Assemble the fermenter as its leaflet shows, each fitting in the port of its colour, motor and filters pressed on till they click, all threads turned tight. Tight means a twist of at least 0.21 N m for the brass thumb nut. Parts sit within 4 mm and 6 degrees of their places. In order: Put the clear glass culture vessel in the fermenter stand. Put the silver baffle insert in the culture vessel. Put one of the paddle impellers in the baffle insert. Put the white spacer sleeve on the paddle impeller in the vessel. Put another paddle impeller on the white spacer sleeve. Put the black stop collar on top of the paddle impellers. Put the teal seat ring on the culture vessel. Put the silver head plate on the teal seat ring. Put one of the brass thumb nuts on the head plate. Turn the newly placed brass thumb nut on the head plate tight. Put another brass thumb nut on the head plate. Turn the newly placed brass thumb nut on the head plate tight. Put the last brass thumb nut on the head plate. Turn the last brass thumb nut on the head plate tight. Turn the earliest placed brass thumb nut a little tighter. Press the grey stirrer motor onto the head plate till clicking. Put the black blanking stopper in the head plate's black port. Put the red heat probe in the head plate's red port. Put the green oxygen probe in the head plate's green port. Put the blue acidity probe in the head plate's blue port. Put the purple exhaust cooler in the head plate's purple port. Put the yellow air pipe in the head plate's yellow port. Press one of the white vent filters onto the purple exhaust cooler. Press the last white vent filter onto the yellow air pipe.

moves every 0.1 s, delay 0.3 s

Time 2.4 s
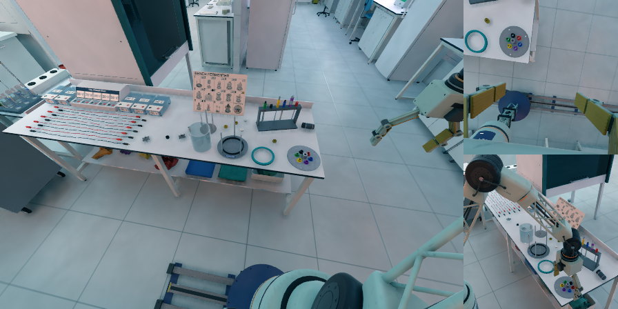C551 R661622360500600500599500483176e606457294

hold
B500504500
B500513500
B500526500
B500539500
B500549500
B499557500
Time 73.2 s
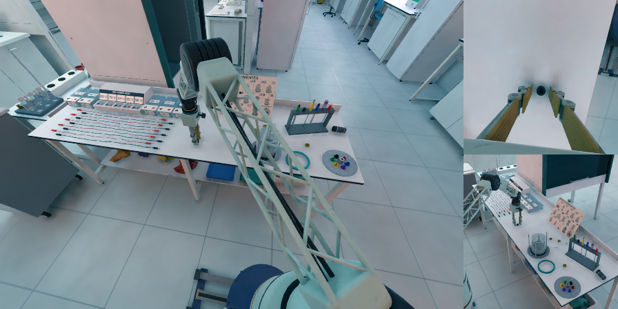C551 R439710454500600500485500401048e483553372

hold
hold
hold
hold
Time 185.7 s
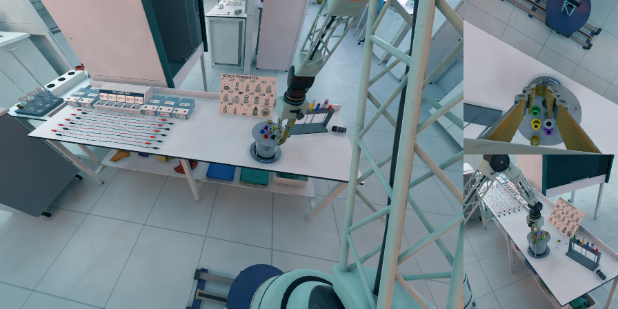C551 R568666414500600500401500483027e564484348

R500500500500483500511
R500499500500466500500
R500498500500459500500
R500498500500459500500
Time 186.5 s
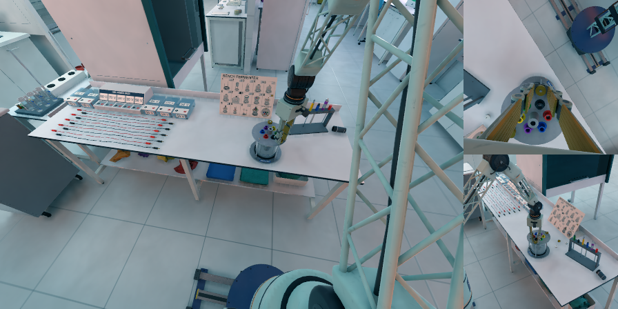C551 R568666414500600500428501431038e564483348

R500500500500459500500
R500499500500459500500
R500499500500459500500
R500500500500459500500
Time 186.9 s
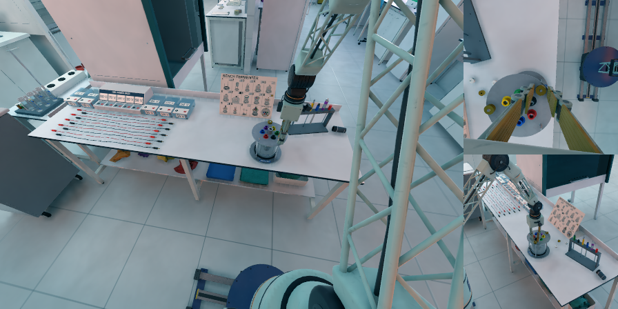C551 R568665414500600501479501402038e564483347

R500500500500459500500
R500500500500459500500
R500500500500459500500
R500500500500459500500
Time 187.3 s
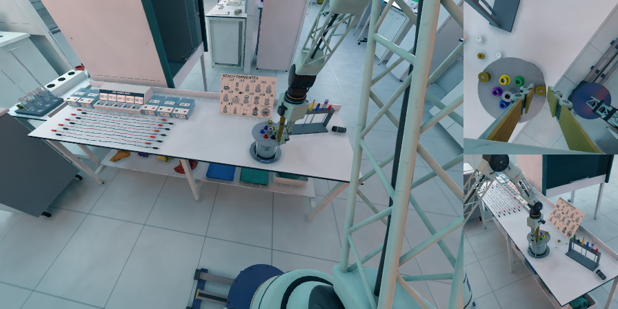C551 R568665414500600501539501408038e564483347

R500500500500459499500
R500500500500459499500
R500500500500459500500
R500500500500459500500
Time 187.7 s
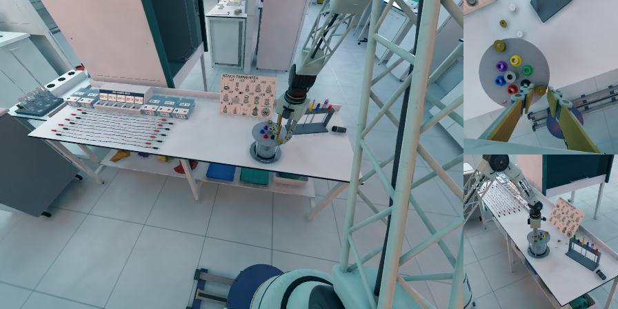C551 R568665414499600500584501446038e564483347

R500500500500459500500
R500500500500459500500
R500500500500458500500
R500500500500458500500
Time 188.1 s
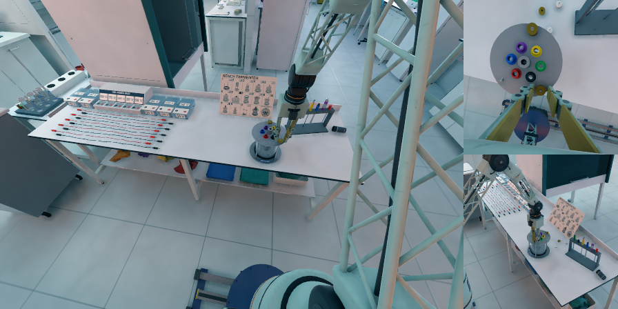C551 R568665414500600500600500503038e564483347

R500500500500458500500
R500500500500457500500
R500500500500457500500
R500500500500458500500
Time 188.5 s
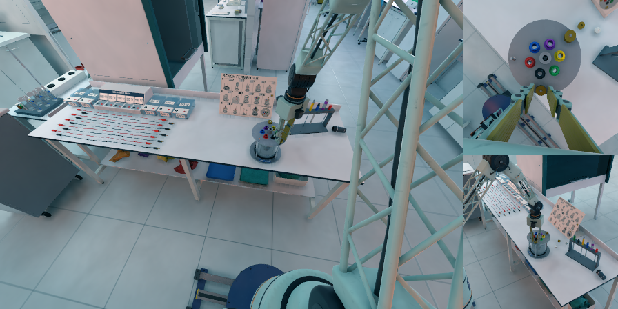C551 R568665414500600500580500560038e564483347

R500500501500458500500
R500500500500457500500
R500501500500457500500
R500501500500458500500
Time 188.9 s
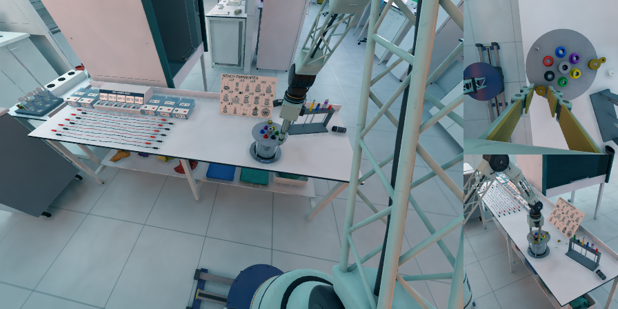C551 R568665414500600500529500596038e564483347

R500502500500458500500
R500502500500457500500
R500502500500457500500
R500502500500458500500
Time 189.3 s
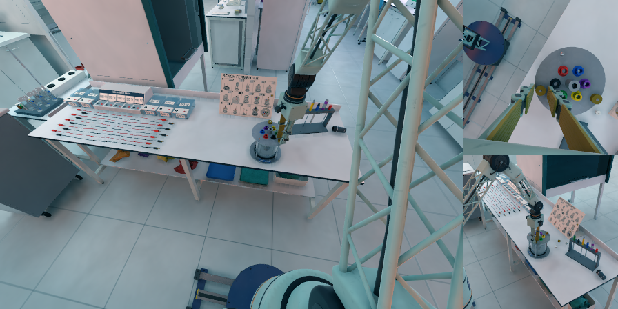C551 R568665414500600499468500595038e564483348

R500502500500458500500
R500502500500459500473
R500501500500482500500
R500500500500516500500
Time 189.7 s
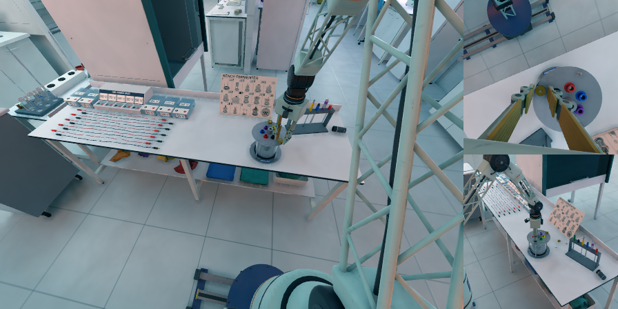C551 R568666414500600499419501558038e564484348

R501500500500537500500
R500500500501542500500
R500500500501543500500
R500500500500543500500
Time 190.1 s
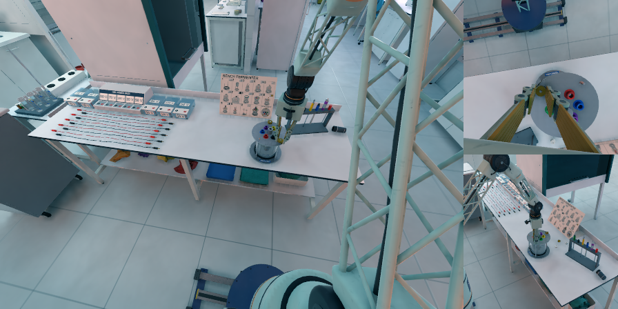C551 R568666414501600499414501551027e564484349

R500500500500543501500
R500500500500543500500
R500500500500543500500
R500500500500542500500
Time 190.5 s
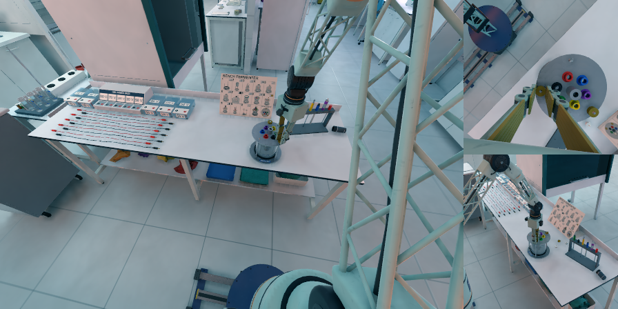C551 R568666414500600500460500592027e564484348

R500500500500542500500
R500500500500543500500
R500500500500543500500
R500500500500543500500
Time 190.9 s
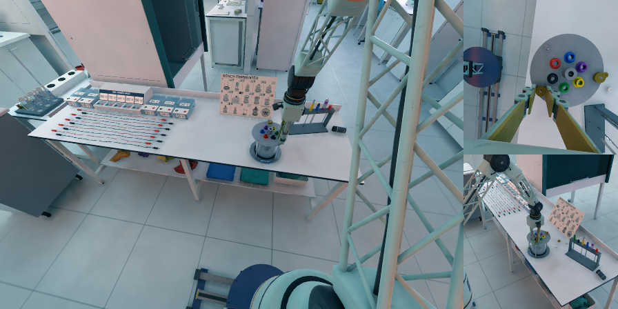C551 R568666414500600500522500598027e564484348

R500500500500543500500
R500500500500543500500
R500500500500542500500
R500500500500542500500
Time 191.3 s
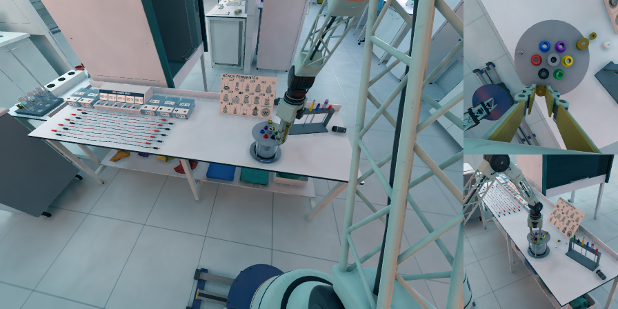C551 R568666414500600500575500566027e564484348

R500500500500542500500
R500500500500541500500
R500500500500541500500
R500500500500541500500
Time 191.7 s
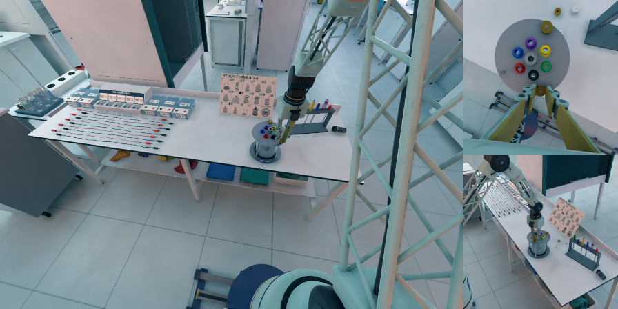C551 R568666414500600500599500510027e564484348

R500500500500541500500
R500500500500541500500
R500500500500541500500
R500500500500541500500
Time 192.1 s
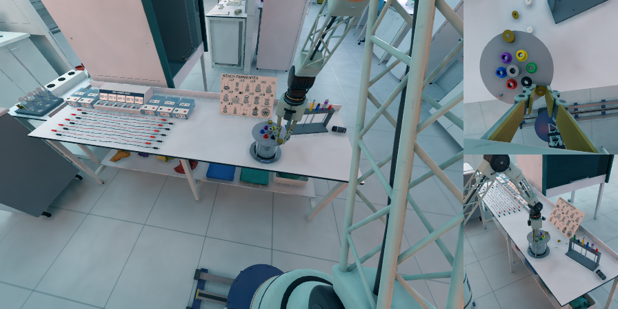C551 R568666414500600500588500452027e564484348

R500500500500541500500
R500500500500541500500
R500500500500541500500
R500500500500541500500
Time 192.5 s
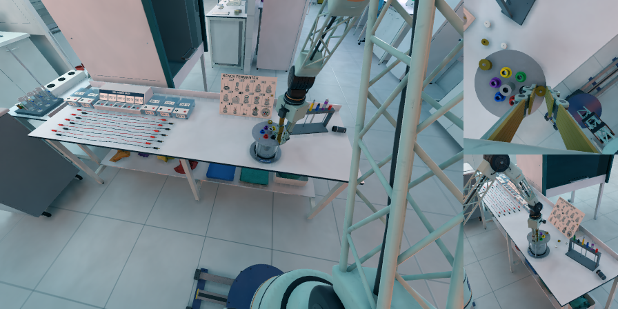C551 R568667414500600500545500411027e564484348

R500500500500541500500
R500500500500541500500
R500500500500541500500
R500500500500541500500
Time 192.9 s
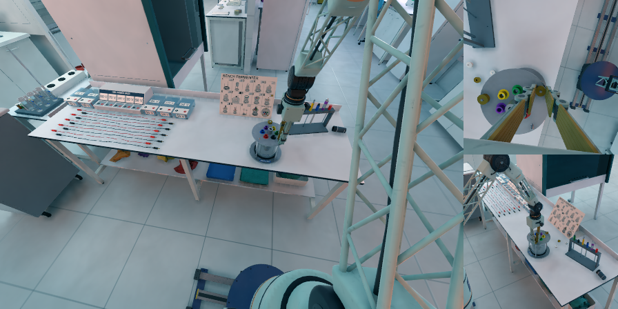C551 R568667414500600500487500401027e564484348

R500500500500541500500
R500500500500541500500
R500500500500541500500
R500500500500541500500
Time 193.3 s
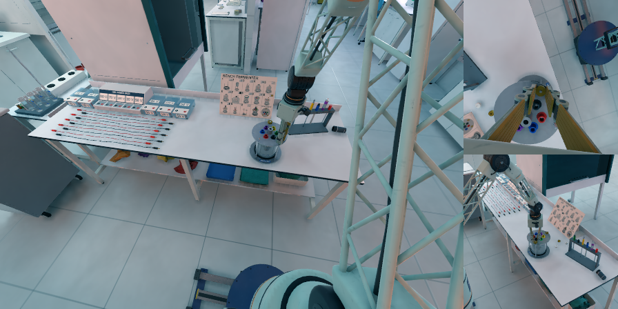C551 R568667414500600500433500426027e564484348

R500500500500533499500
R500500500500518499500
hold
R500500500500500500500
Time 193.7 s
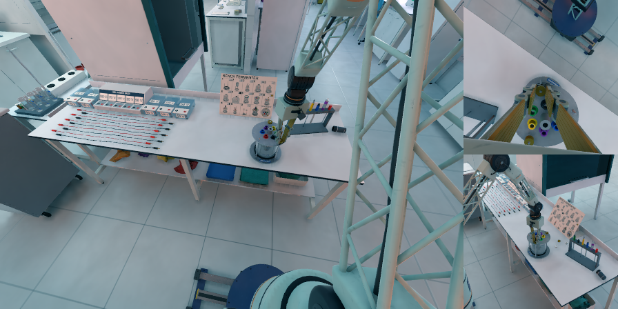C551 R568667414500600500403500476027e564484348

hold
hold
R500500500500483500511
R500499500500465500500
R500498500500457500500
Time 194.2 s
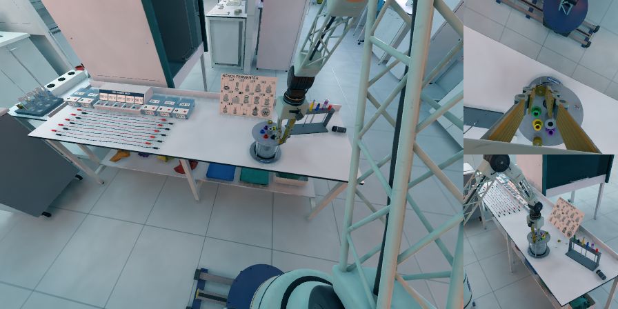C551 R568667414500600500401500485027e564484349

R500498500500457500500
R500498500500458500500
R500499500500458500500
R500498500500458500500
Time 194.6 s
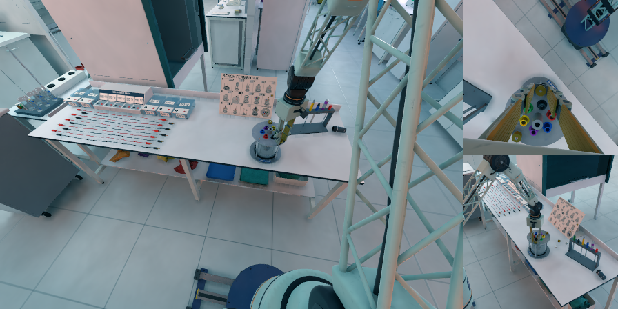C551 R568666414500600500419500441038e564484348

R500498500500458500500
R500499500500458500500
R500500500500459500500
R500500501500460500500
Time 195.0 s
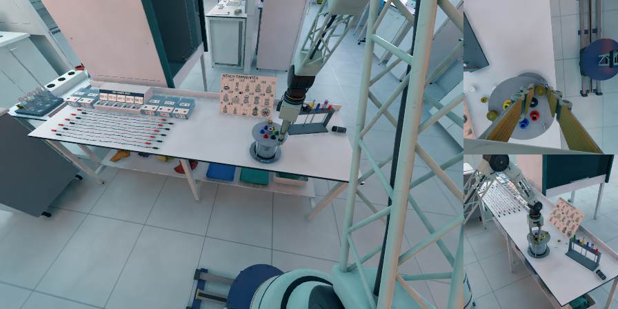C551 R568665414500600501468501405038e564483348

R500500500500460500500
R500500500500459500500
R500500500500459500500
R500500500500458500500
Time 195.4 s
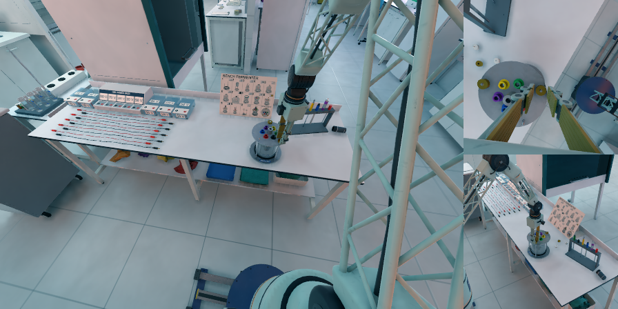C551 R568665414500600501527501404038e564483347

R500500500500458500500
R500501500500458500500
R500502500500458500500
R500502500500458500500
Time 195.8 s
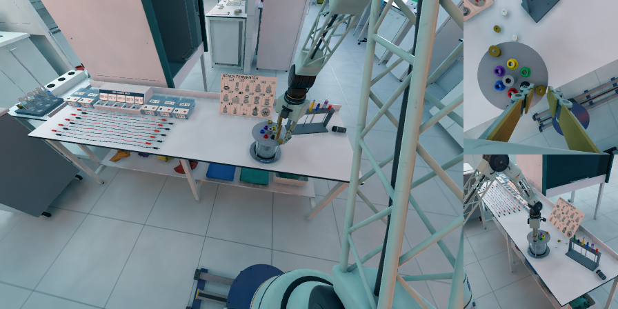C551 R568665414500600501578501437038e564483347

R500502500500458500500
R500501500500458500500
R500502500500458500500
R500502500500458499500
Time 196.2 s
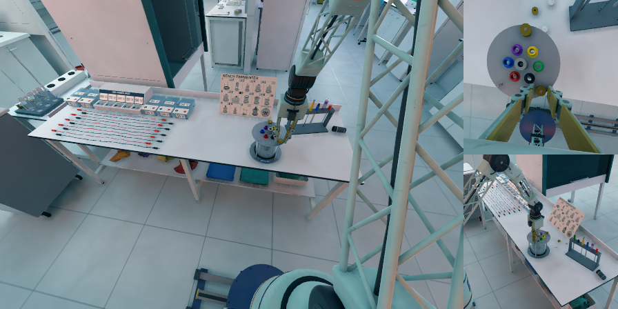C551 R568666414499600500600501493038e564484348

R500502500500473499473
R500501500500505500500
R500500500500531500500
R500500500500542500500
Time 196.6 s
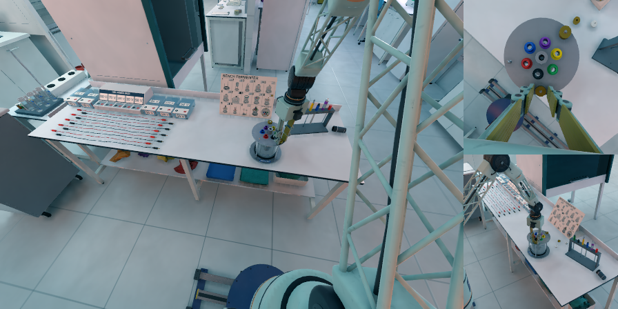C551 R568667414500600500586500551038e564484348

R500500500500543500500
R500500500500542500500
R500500500500541500500
R500500500500528500500
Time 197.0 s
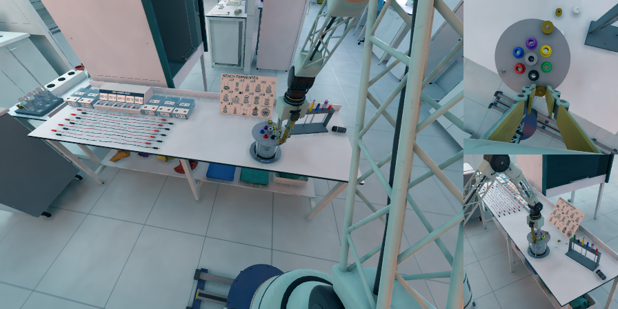C551 R568667414500600500599500511028e564484349

R500500500500512500500
hold
hold
R500500500500514500500
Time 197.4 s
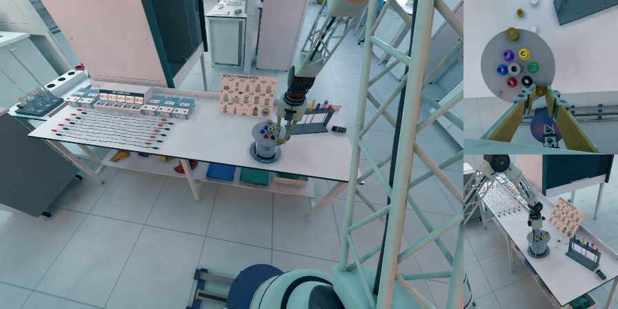C551 R568667414500600500593500464028e564484349

R500500500500528500500
R500500500500534500500
R499500500500533500500
R499500500500533500500
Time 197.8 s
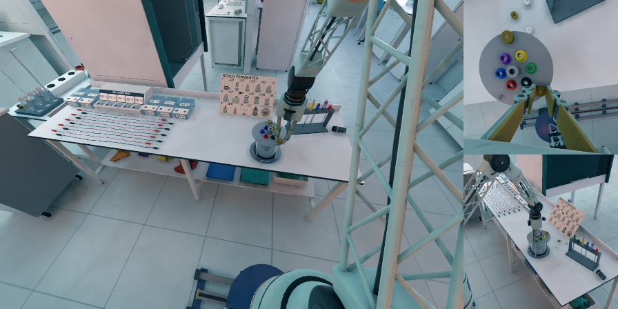C551 R568667414500600500588500452028e564484349

R499500500500534500500
R500500500500534500500
R500500500501534500500
R500500500501534500500
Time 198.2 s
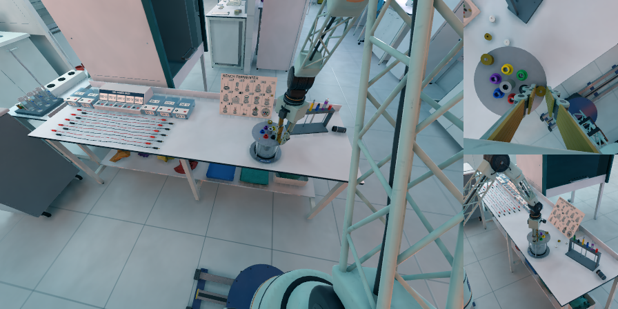C551 R568667414500600500554500416028e564484349

R500499500501534501500
R500499500500534501500
R500499500500535500500
R500499501500535499500
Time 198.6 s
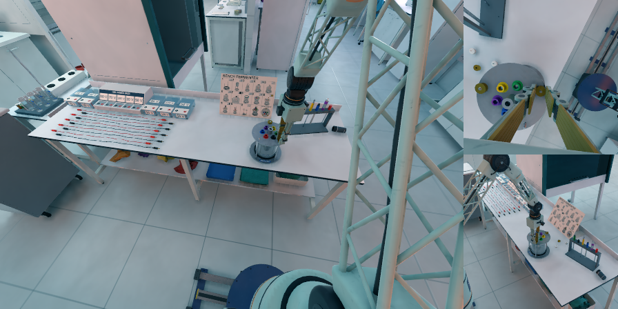C551 R568667414501600500508500400027e564484349

R500499500500533500500
R500500500500488501500
hold
hold
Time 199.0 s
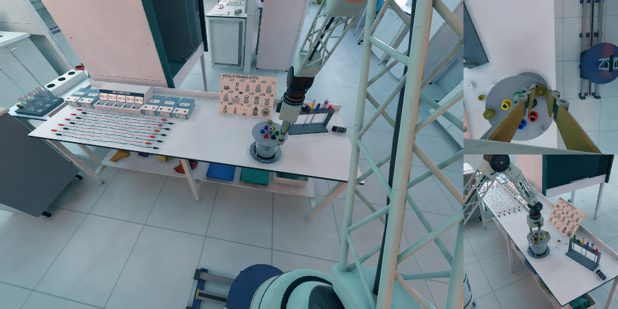C551 R568667414501600500461500408028e564484349

hold
hold
R500500500500513500500
R500500500500526500500
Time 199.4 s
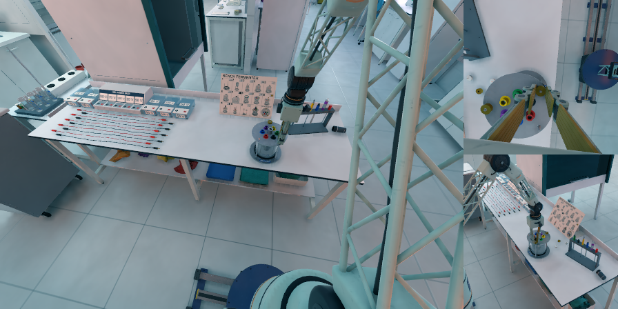C551 R568667414500600500476500403027e564484349

R500500500500534500500
R500500500500491500500
hold
hold
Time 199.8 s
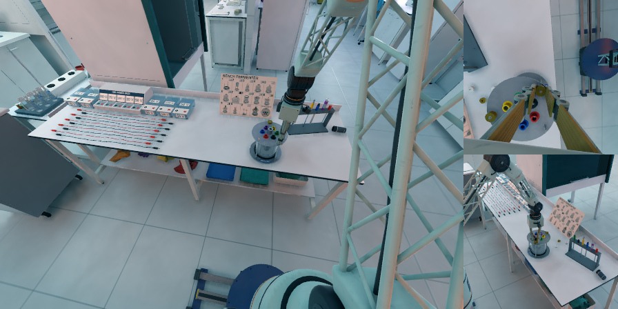C551 R568667414500600500455500411029e564484349

hold
hold
R500500500500501500511
hold
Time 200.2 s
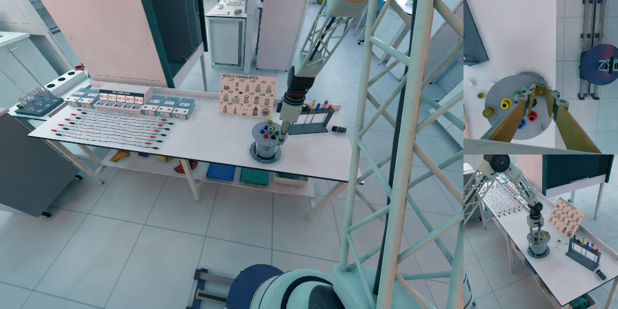C551 R568667414500600500469500405027e564484349

hold
hold
hold
hold
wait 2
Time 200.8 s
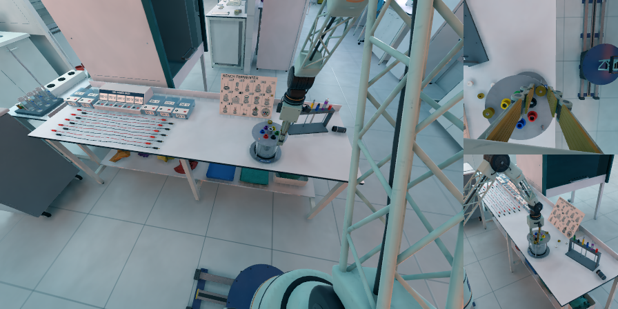C551 R568667414500600500468500405038e564484349

R500494500
R500487500
R500478502500499500500
R500475506500497500500
R499478517500492500500
R498485527499488500503
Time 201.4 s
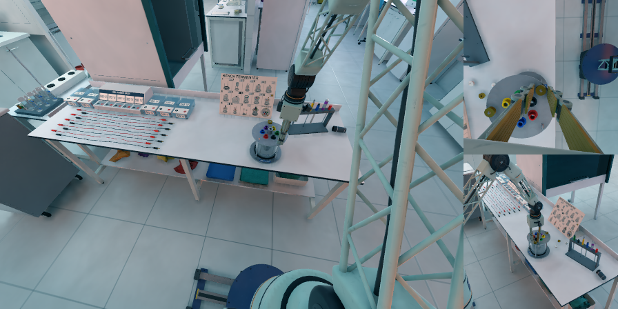C551 R568664414500600500468500405038e564483347

R497494536499484500500
R497498540500482500500
R497501541501481500500
R497503542501481500500
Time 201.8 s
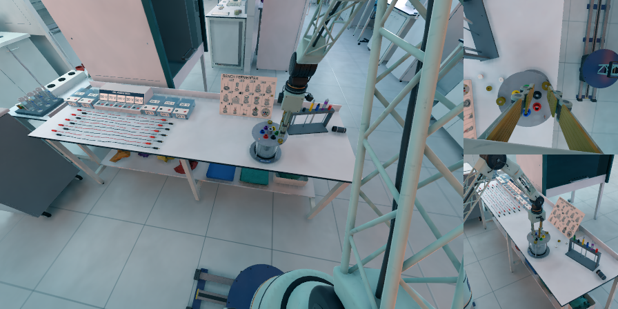C551 R568655421500600500478500402038e563480345

R497505542501482500500
R497506542501482500503
R497507541502481500500
R497507541502481500500
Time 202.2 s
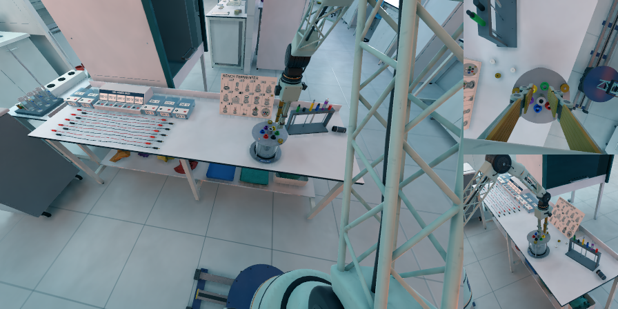C551 R566655437500600499505499400041e562489353

R496508541502482500500
R496512542502482500503
R497515542502481500500
R498518542503481501500
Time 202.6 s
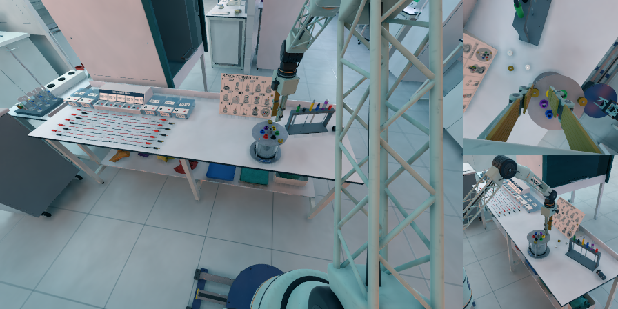C551 R565657454500600498531498405044e561500363

R498524542503482501500
R498530540503482500500
R497538538503483500500
R497544534502485500503
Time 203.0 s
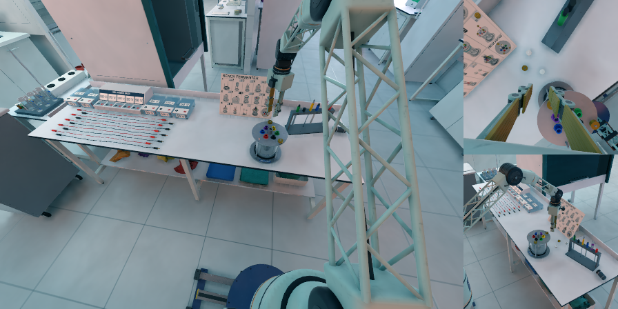C551 R563662472500600498556498417047e561515373

R498550527503488500500
R499552521503491500500
R500550512503495500500
R500545508503498500500
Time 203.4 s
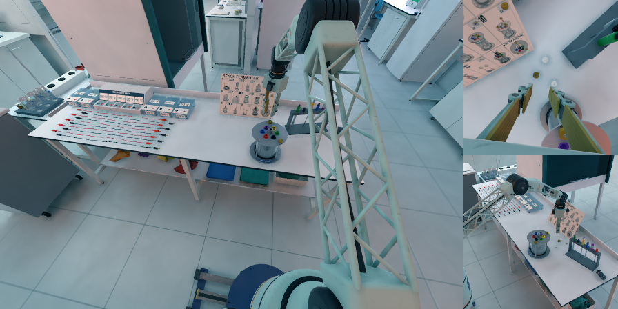C551 R562676487500600497574498433047e560537385

R500534503503499500500
R500521501
R500510500
hold
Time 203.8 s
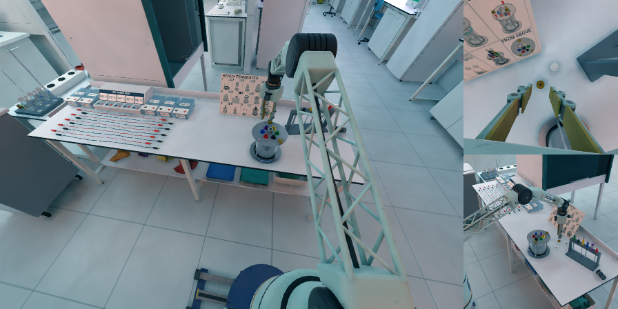C551 R562697493500600498580499440050e560556391

hold
hold
R500504500
R500507500
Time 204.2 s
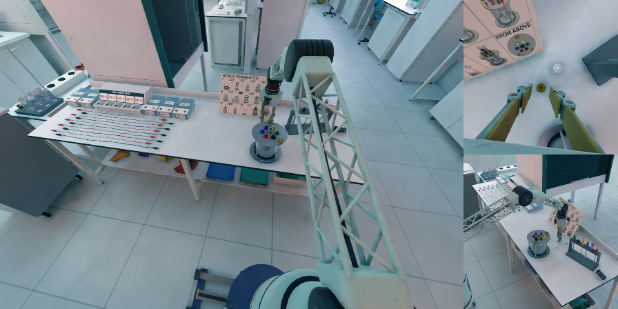C551 R562702493500600500580500441050e560558392

R501513500
R501516500
R501515499
R500510500
